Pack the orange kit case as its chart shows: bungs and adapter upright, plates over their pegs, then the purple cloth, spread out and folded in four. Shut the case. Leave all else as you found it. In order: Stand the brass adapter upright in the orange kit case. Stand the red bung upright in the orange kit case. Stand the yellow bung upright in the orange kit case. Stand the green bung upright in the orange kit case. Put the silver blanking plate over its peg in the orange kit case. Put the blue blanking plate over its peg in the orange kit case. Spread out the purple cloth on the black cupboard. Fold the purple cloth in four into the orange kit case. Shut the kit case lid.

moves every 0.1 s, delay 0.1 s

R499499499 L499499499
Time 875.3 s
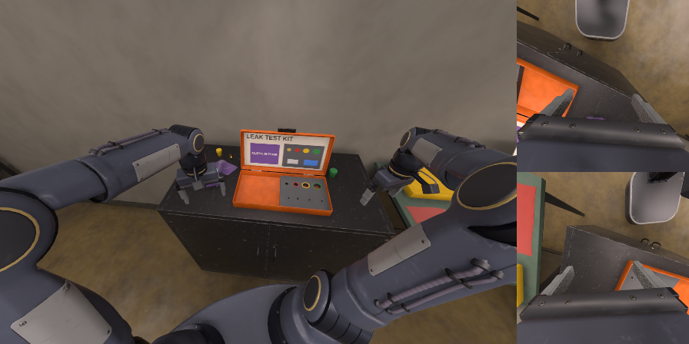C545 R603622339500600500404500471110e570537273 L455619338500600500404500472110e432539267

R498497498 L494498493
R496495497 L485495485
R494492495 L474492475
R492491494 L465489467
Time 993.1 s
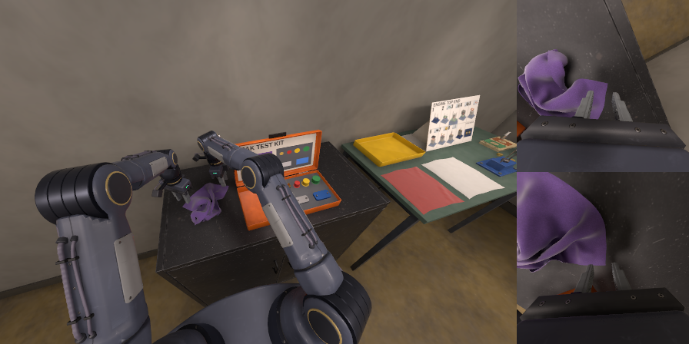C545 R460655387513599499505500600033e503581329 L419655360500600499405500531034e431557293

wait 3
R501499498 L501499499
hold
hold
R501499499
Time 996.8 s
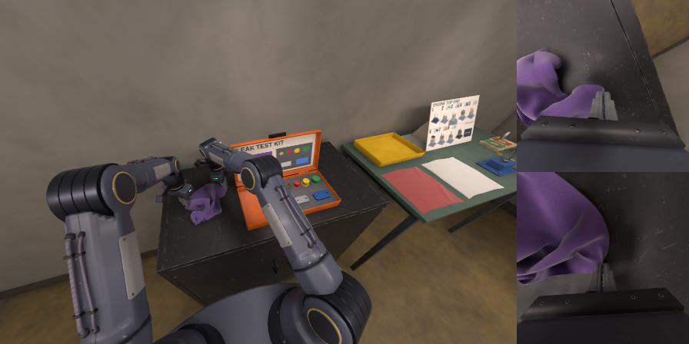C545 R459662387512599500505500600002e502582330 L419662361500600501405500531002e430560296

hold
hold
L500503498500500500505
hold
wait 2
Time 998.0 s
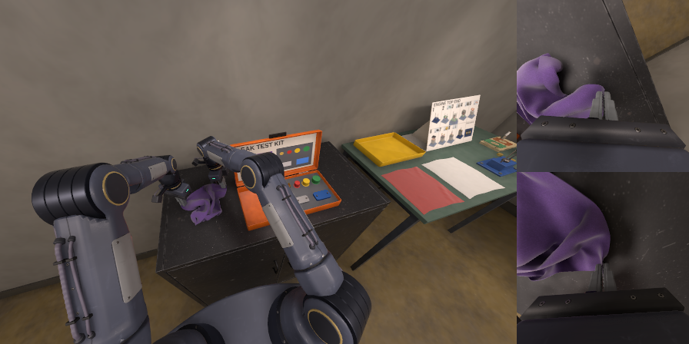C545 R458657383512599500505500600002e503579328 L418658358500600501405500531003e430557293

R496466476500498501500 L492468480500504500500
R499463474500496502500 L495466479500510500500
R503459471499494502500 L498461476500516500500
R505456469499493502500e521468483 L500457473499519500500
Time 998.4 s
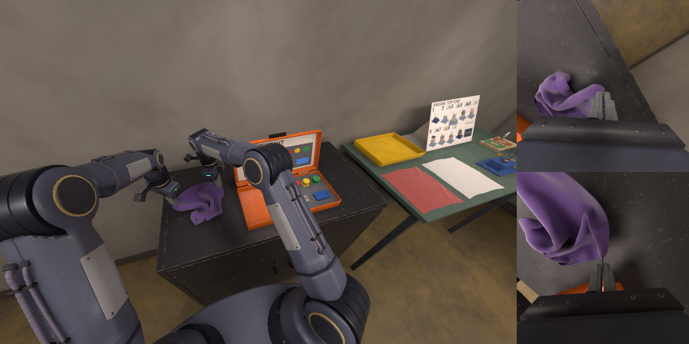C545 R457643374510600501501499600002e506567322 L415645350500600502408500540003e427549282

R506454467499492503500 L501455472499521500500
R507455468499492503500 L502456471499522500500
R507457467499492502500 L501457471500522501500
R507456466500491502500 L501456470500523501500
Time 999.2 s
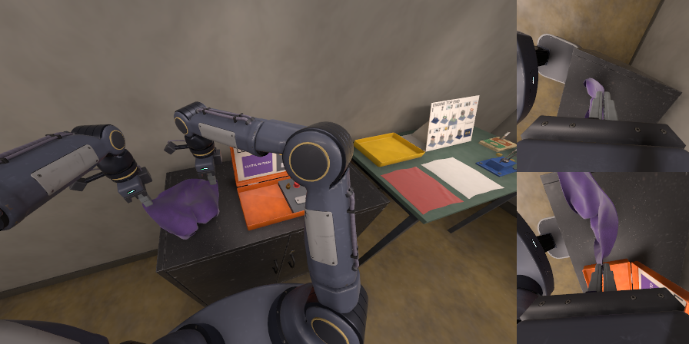C545 R462609346502600501479500598002e525544304 L415610326500600501448499585003e421537250

R510479451499497500500 L502476456499510500500
R511483450499498500500 L501480454499508500500
R511486449500498501500 L501484452499507500500
R512487447500498501500 L501486450500506500500
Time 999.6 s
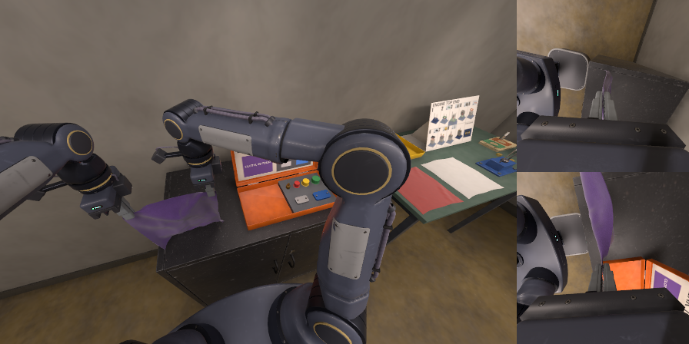C545 R466601326501600500475500597002e535538294 L415601308500600501461500592003e419537232

R511488447500498501500 L502488450500506500500
R510489451499498500500 L502489455499506500500e492514458
R508492463499498500500 L501491466499505500500
R507494474 L501494476499503500500
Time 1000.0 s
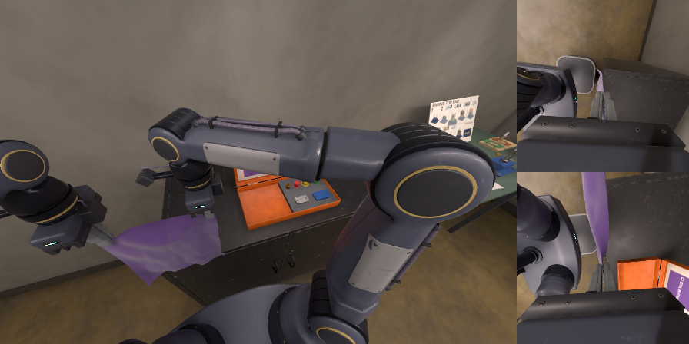C545 R470596306500600500472500596002e544534285 L415596289500600501469499595003e416541212

R504497486 L501497487
hold
hold
hold
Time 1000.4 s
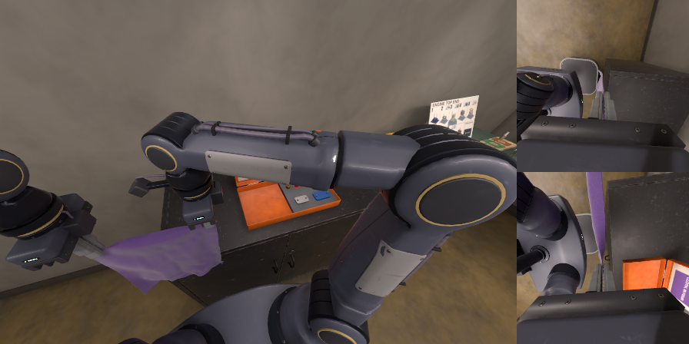C545 R471595301500600500472500596002e547534283 L415595284500600500471500596003e415544206

hold
hold
hold
hold
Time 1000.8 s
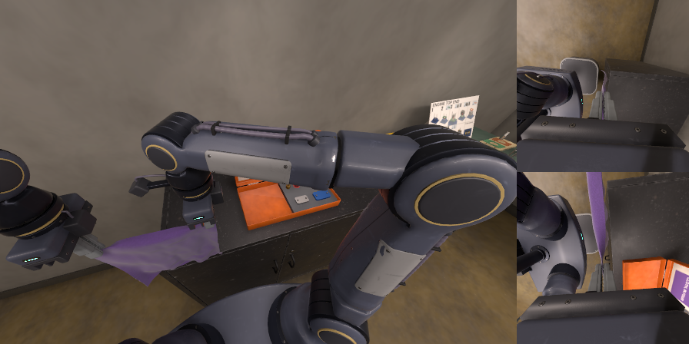C545 R471595301500600500472500596002e547534283 L415595284500600500470500596003e415544206

hold
hold
hold
hold
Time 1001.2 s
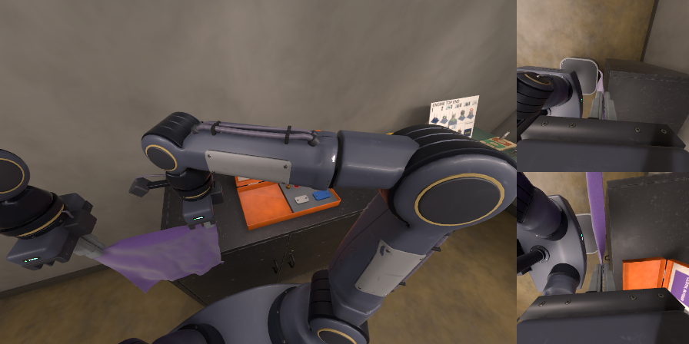C545 R471595301500600500472500596002e547534283 L415595284500600500470500596003e415544206

hold
hold
hold
hold
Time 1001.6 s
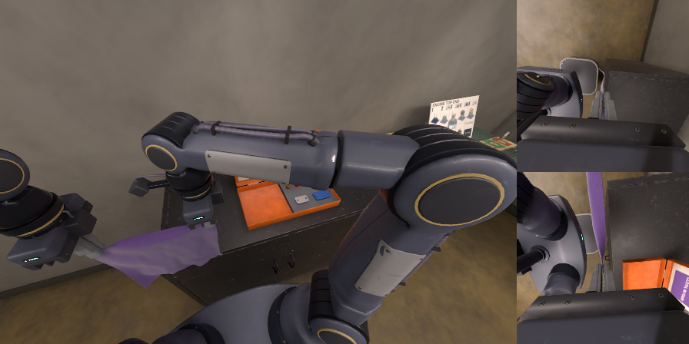C545 R471595301500600500472500596002e547534283 L415595284500600500470500596003e415544206

hold
hold
hold
hold
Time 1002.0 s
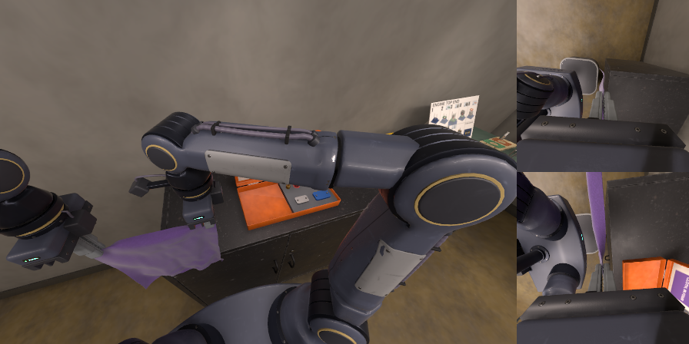C545 R471595301500600500472500596002e547534283 L415595284500600500470500596003e415544206

hold
hold
hold
hold
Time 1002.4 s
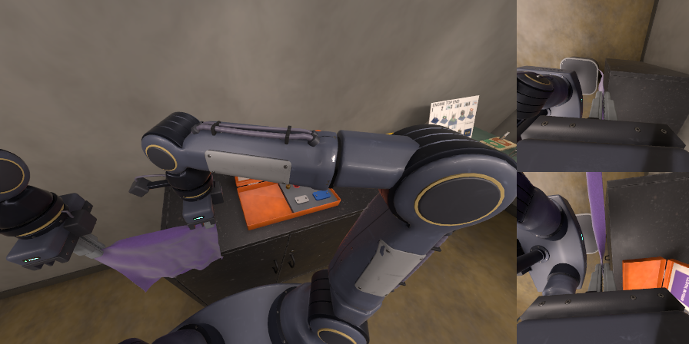C545 R471595301500600500472500596002e547534283 L415595284500600500470500596003e415544206

hold
hold
hold
hold
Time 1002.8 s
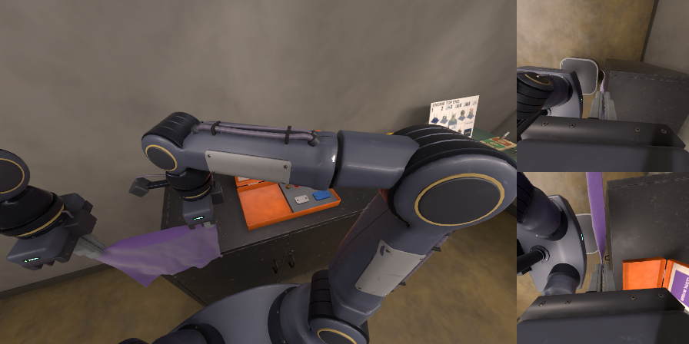C545 R471595301500600500472500596002e547534283 L415595284500600500470500596003e415544206

hold
R501511500 L501511499500501500500
R501524500 L501524499
R502537500500499500500 L501536499
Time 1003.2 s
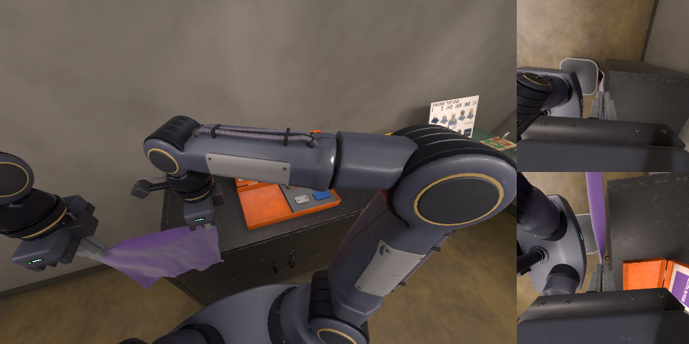C545 R471598301500600500472500596002e547534283 L415598284500600500471500596003e415544206

R501542500 L501542500
R500543502 L501543502
R499543505 L499542506
R498540511 L497539511
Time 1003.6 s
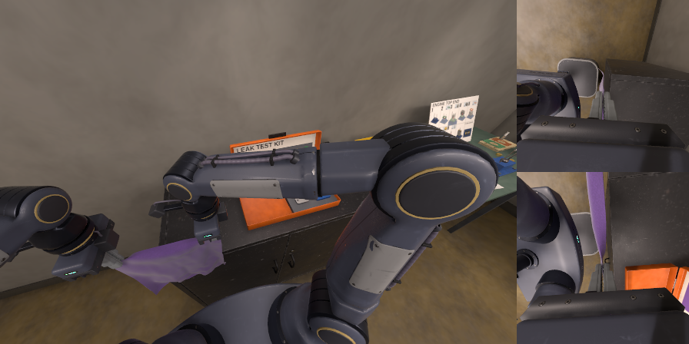C545 R471615302500600500471500596002e544534285 L415616285500600500471501596003e416543208

R496537517e484505516 L496536517
R494535523 L494534523
R493533528 L492533528
R492531531501500501500 L491531531
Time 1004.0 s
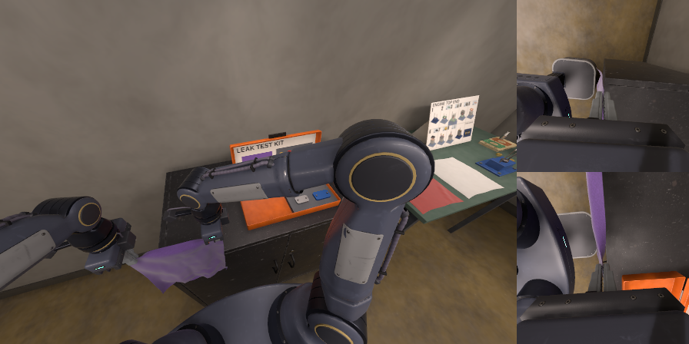C545 R469631309500600499471501596002e537536291 L413631293501600499472501596003e418538220

R491531532 L491530532
R491528533 L491527533
R491525534 L490524534
R490522536 L490522537501500501500
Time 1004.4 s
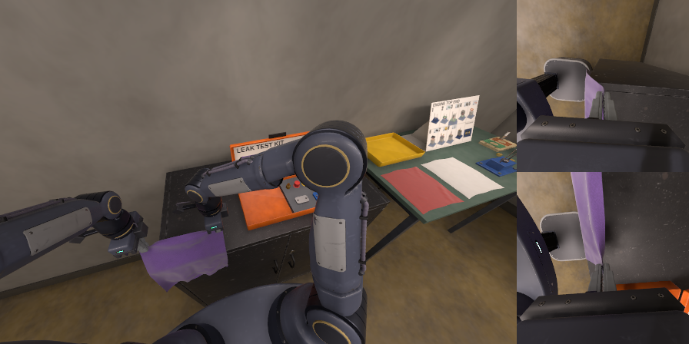C545 R465643323500600500471500596002e527541299 L409643306501600499472501596003e420537242

R489520538 L489519539
R489516540 L489516540
R489514541 L488513541
R489512541 L489512541
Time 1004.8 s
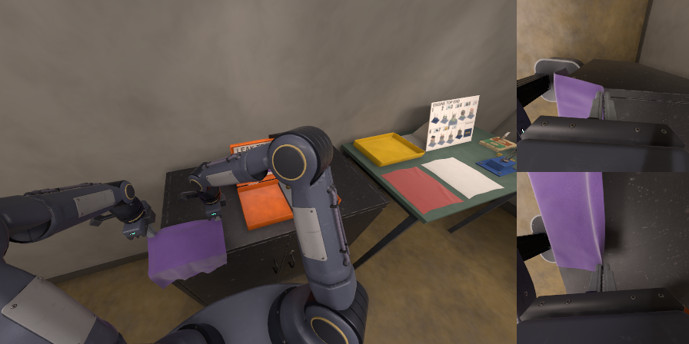C545 R460651339500600500471500596002e519548308 L404651322500600499472501596003e419541262

R488512542e486526525 L488511542
R488511542e486528525 L488511542
R488511542e486529523 L488511542
R490509536 L490509536
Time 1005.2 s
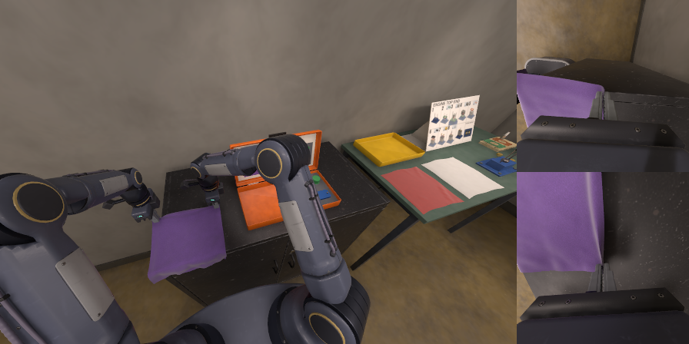C545 R454656357500600500471500596002e513558318 L398656340500600499472501596003e418549278

R492508530 L492508530
R493506524 L494506524
R494506522 L494505521
R495505519 L495504519e501516517
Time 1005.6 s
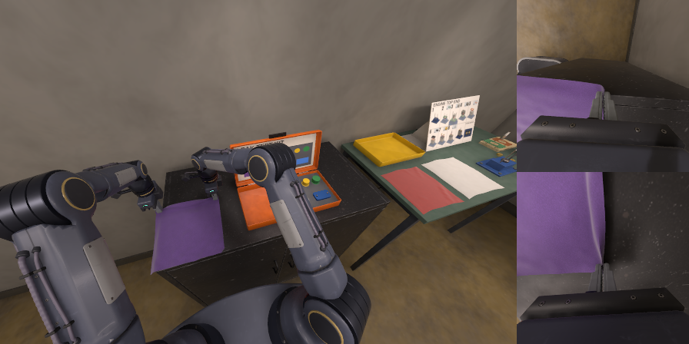C545 R451660369500600500471500596002e508568324 L395660352500600500471500596003e416558288

R496504516 L496504517
R498502510 L498502510
hold
hold
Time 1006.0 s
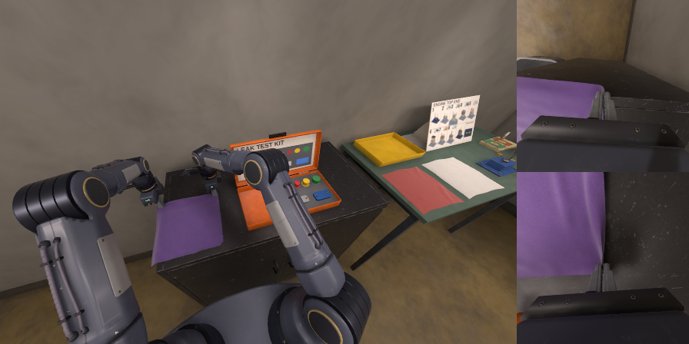C545 R449661375500600500471500596002e505574327 L393661358500600500471500596003e416563293

L501499499
hold
hold
hold
hold
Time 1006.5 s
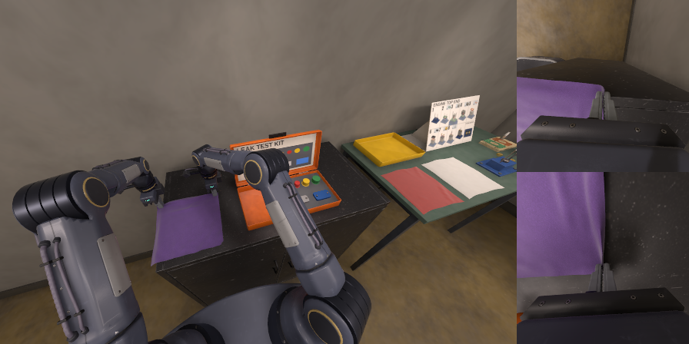C545 R449661375500600500471500596002e505574327 L393661358500600500471500596003e416563293

R501499499500500500510 L501499499500500500510
hold
hold
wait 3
R501499499500500500509 L501499499500500500509
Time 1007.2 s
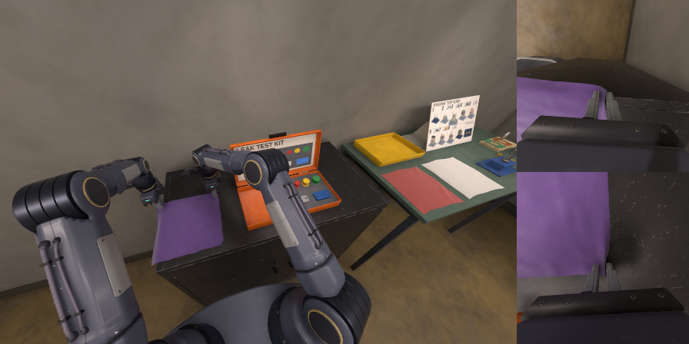C545 R449661375500600500471500596012e505574327 L393661358500600500471500596013e416563293

hold
hold
hold
R500500502 L500499502
R498500507 L498499508
